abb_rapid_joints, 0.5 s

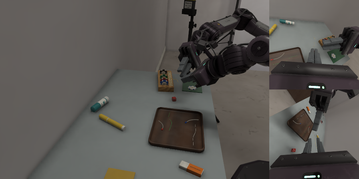R joints 118 28 -111 92 -10 19 -142, 588 119 139, 28 87 -40, 43 26 86, 17. L joints 135 69 -114 114 -44 12 -53, 573 181 137, 63 -53 -57, -46 -85 28, 1. Torso joints 454. Camera 591 947 462, 19 -87 -44, -98 -22 0
T_ROB_R: MoveAbsJ [117.7,28.2,-111.1,91.8,-10.1,19.3,-142.5], vmax, fine, tool0;
T_ROB_R: g_MoveTo 17.0;
T_ROB_L: MoveAbsJ [134.9,68.7,-114.2,113.9,-43.7,11.9,-52.8], vmax, fine, tool0;
T_ROB_L: g_MoveTo 0.7;
Set_torso [454.2];

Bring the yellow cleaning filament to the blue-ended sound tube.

T_ROB_R: MoveAbsJ [117.7,28.2,-111.1,91.7,-10.3,19.4,-142.3], vmax, fine, tool0;
T_ROB_L: MoveAbsJ [134.9,68.8,-113.9,114.5,-43.9,11.6,-52.3], vmax, fine, tool0;
T_ROB_L: g_MoveTo 5.0;
